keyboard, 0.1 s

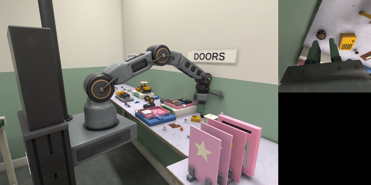R 369 332 908, 1 100 0, -35 0 -94, 25. Base. Camera 385, -1 23 97, 100 2 0

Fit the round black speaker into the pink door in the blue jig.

> d1 f3 w1
